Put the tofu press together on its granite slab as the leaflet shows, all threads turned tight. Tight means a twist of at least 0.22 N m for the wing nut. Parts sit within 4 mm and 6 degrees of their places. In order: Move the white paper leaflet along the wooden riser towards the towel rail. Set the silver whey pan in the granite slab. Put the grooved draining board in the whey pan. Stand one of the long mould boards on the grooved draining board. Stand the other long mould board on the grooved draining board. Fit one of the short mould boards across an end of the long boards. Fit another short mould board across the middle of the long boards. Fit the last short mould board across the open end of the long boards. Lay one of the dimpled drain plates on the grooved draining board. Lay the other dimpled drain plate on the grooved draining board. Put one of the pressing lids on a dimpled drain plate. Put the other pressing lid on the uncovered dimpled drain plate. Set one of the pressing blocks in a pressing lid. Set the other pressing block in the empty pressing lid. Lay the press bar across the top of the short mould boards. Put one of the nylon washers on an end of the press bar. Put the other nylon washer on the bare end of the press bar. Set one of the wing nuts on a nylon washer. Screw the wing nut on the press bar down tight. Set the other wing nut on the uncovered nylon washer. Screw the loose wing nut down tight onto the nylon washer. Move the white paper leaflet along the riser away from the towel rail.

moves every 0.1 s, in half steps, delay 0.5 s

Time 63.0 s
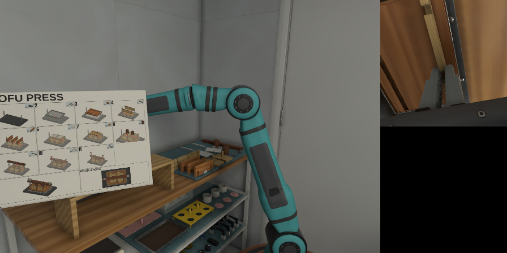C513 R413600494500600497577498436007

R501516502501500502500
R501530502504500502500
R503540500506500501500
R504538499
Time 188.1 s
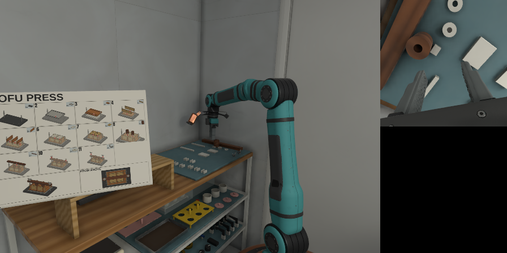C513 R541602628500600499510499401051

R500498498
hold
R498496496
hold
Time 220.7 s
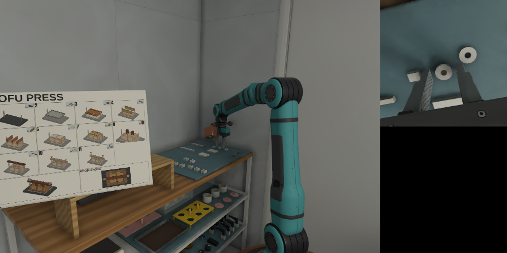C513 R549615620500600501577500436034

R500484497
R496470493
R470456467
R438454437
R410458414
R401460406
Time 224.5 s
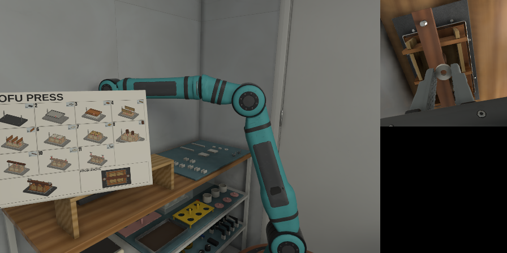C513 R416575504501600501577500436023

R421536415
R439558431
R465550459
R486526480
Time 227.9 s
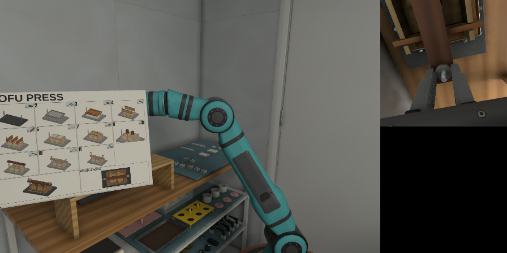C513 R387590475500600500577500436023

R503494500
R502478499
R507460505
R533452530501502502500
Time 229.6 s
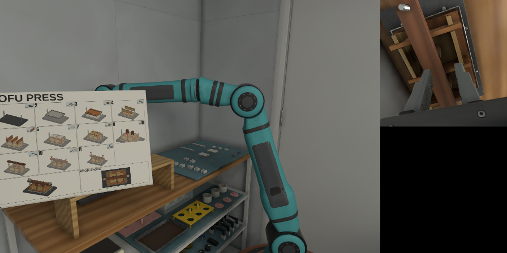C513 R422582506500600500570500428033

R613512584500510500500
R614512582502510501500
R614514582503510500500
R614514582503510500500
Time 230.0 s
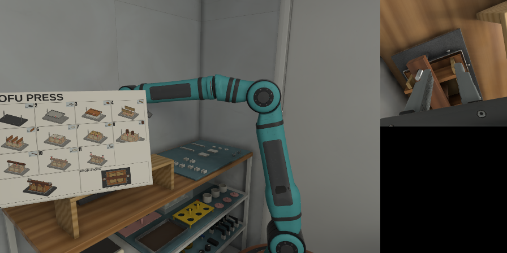C513 R441584521500600500565500424033

R612516584501510498500
R612516583500510500500
R612518583500510500500
R612518583501510498500
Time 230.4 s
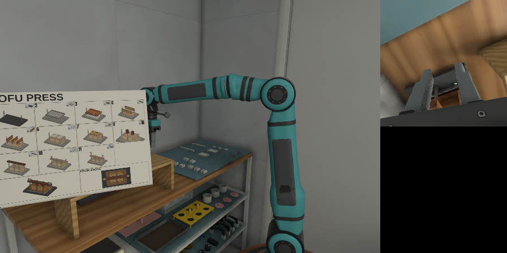C513 R460586535499600500561500421033

R611518585501510498500
R610518584501510498500
R610520584501510498500
R610518584503510499500
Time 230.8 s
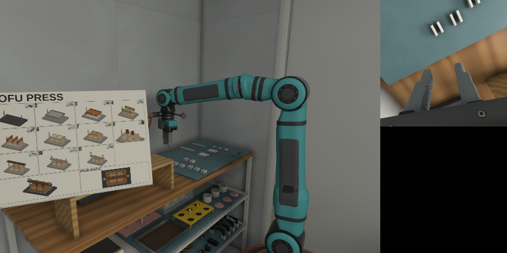C513 R478590549499600500556500417033

R609520586503510499500
R609520588501510498500
R606520589501510498500
R607520589501508498500
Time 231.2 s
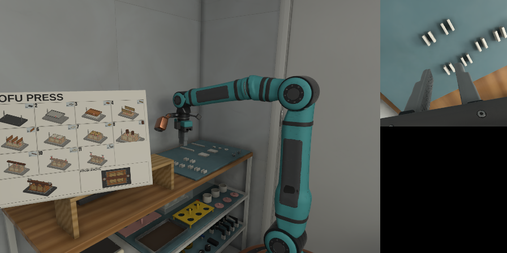C513 R497593563500600500551500414033

R607520589500508500500
R607520589500510500500
R605522591501510498500
R602520593503510499500
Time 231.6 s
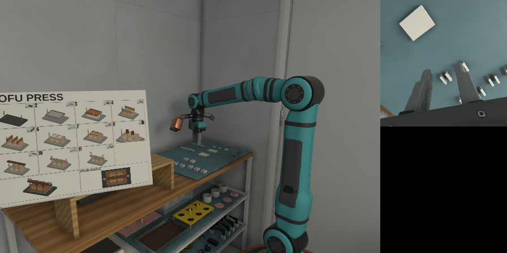C513 R515597578500600500546500411033

R602520594503510499500
R603520595503510499500
R601522596501508498500
R593522591
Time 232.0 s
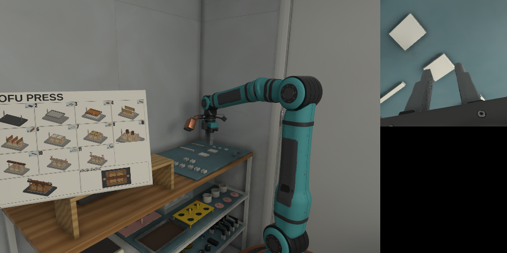C513 R533601593499600499541500409033

R565516566501502498500
R534508534
hold
hold
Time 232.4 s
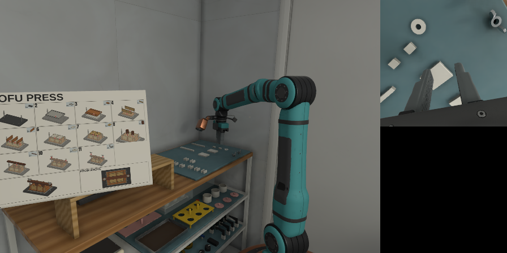C513 R551605609499600500536500407033

hold
hold
hold
R497496497
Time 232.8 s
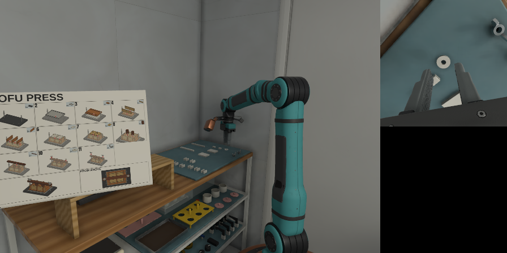C513 R559607617500600500535500406033

hold
R495498496
R497498497
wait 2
R501518496
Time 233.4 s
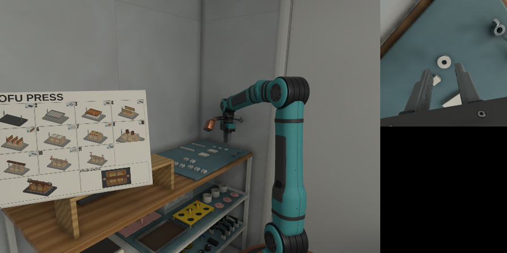C513 R559607617500600500535500406033

R501538496
R501550496
R501544498
R501530498
R501520498
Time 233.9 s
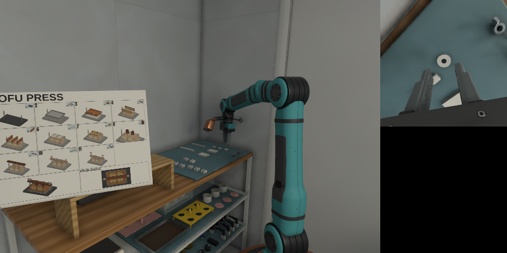C513 R558607617500600500535500406033

hold
hold
hold
R499498497500500500467
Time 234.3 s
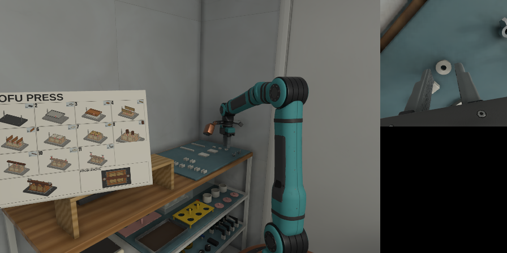C513 R558615617500600500535500406033

hold
hold
hold
hold
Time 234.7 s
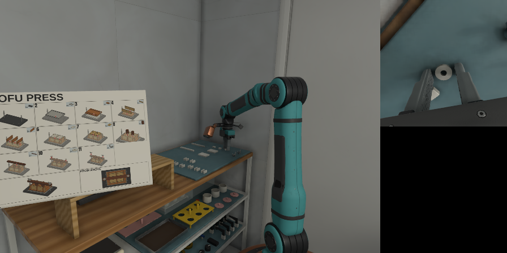C513 R558617617500600500535500406033

hold
R501484498
R494470493
R465456474
R429454450
R401454429
R391454421
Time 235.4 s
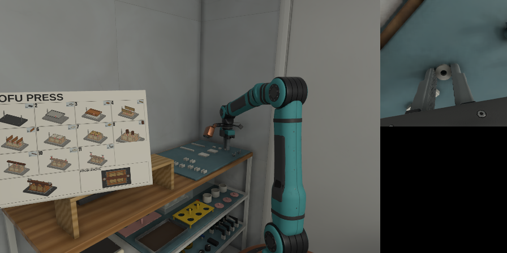C513 R558617617500600500535500406022

R389454419
R389454421
R389452419
R389450421
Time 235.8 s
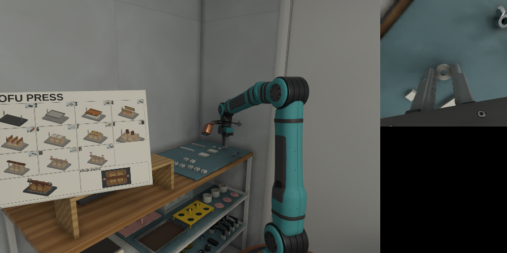C513 R551611613500600500535500406022

R389450419
R389450421
R389452419
R389452419
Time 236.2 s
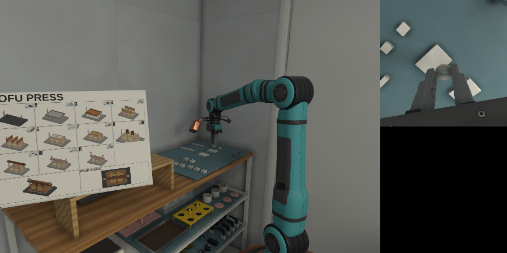C513 R533603599501600500535500406022

R389452419
R391452419
R391454419
R389456419
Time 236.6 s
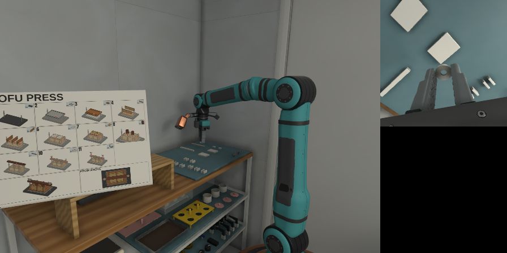C513 R514595586501600500535500406022

R387458418
R387460418
R387462418
R388466416
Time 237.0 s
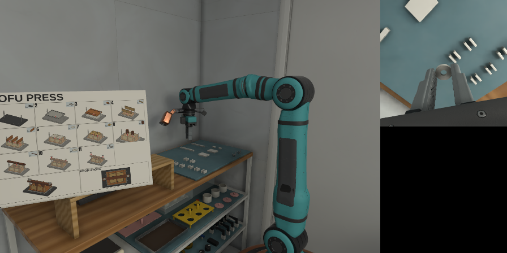C513 R495588573501600500535500406022

R388470416
R388474416
R386478415
R386486415
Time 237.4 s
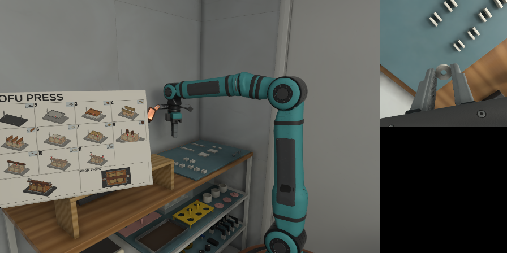C513 R479582561501600501535500406022

R386496415
R390510417
R398532424
R413548434
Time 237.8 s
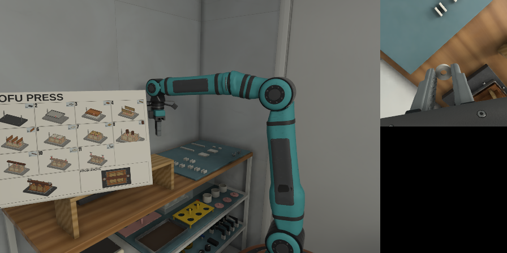C513 R457576545500600501535500406022

R446542457
hold
hold
R503496499
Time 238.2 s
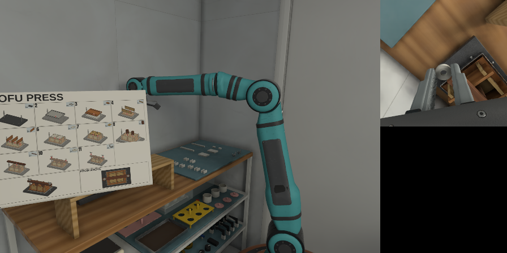C513 R438576531501600500535500406022

hold
hold
hold
R506498502
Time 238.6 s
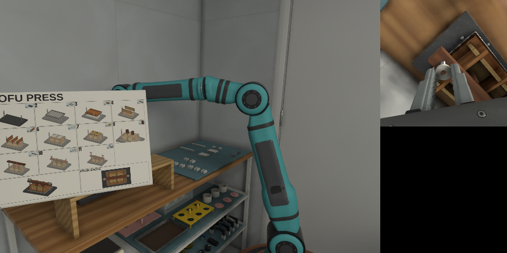C513 R428583523500600500535500406022

hold
hold
R504496501
hold
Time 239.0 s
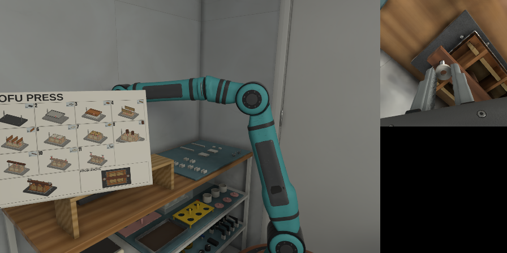C513 R428583523500600500535500406022

hold
R503500499
R502504501
R502508501
R502510501
R504512501
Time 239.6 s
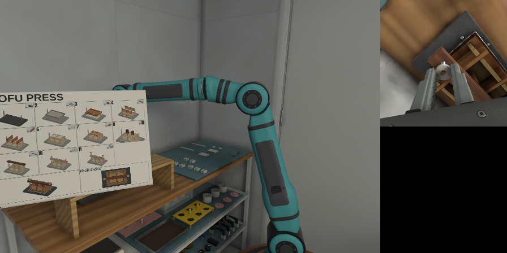C513 R428583524500600500535500406022

R504512501
R504512501
R503512499
R503512499
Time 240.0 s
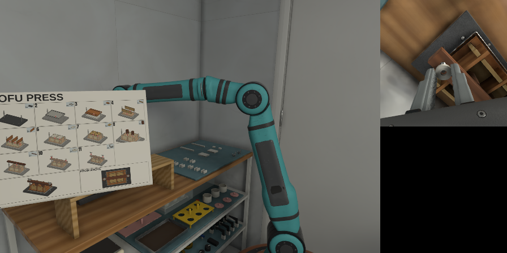C513 R428584524500600500535500406022

R503510499
R502510501
R502510501
R502508501
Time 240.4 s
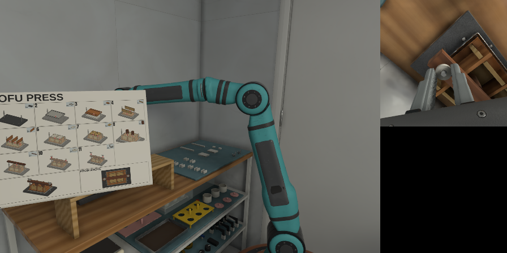C513 R428587524500600500535500406022

R503504499
hold
hold
hold
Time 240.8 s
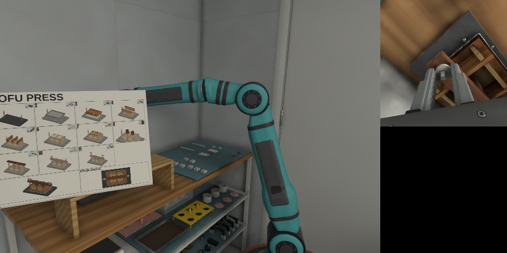C513 R428589524500600500535500406022

R502498501500500500510
hold
hold
hold
R504494500
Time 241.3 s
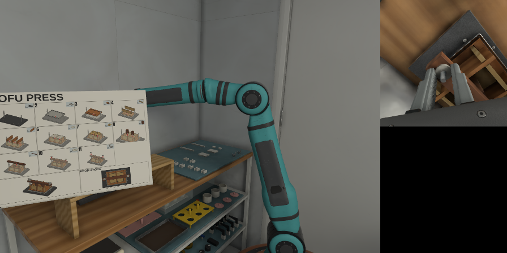C513 R428590524500600500535500406022

R504478500
R510462502
R543458516
R584468533
R617486548499494502500
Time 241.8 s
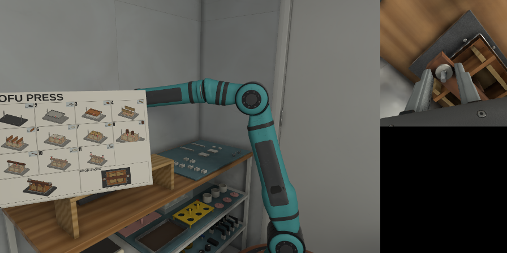C513 R428590524500600500535500406032

R629498554499490502500
R629508555500486500500
R628512556501486498500
R626514556503484499500
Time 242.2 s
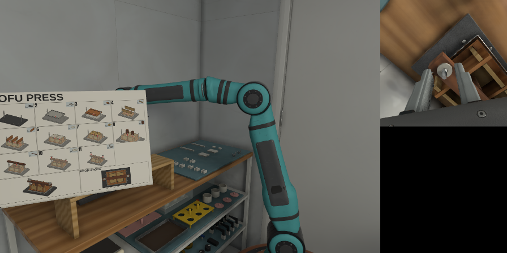C513 R434585526500600500535500406032

R627516558502484501500
R627516559500484500500
R627518559500486500496
R625518559501486498500
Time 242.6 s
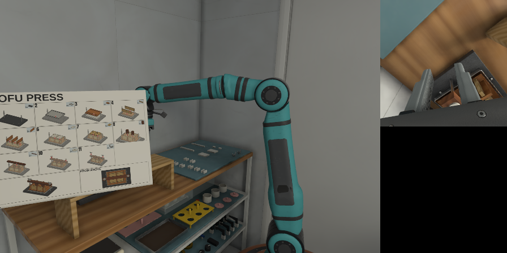C513 R455585535500600500541500409032

R626520558501486498500
R624522558501484498500
R624522559501484498500
R624524559501484498500
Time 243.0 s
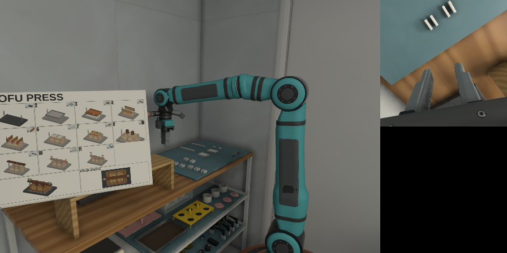C513 R476589545499600500550500413031

R625522559501486498500
R625522560501486498500
R624522558501486498500
R624524559501486498500
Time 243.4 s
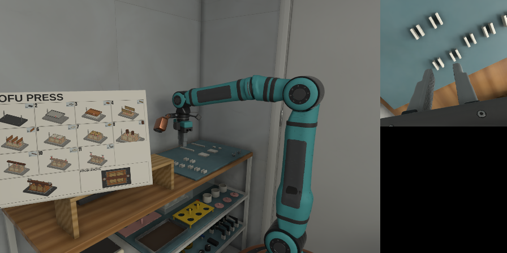C513 R497593555499600500557500418028

R624524557501486498500
R624524559501486498500
R624522557501484499500
R624522558501484499500
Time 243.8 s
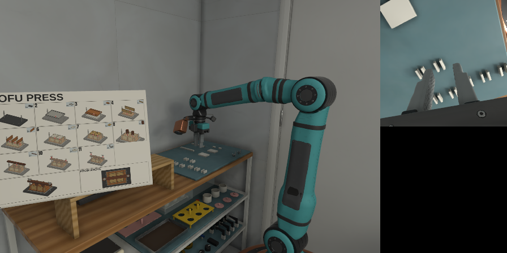C513 R518597565499600500564500423028

R624522557501486499500
R624522556500490497500
R619522551
R585516537
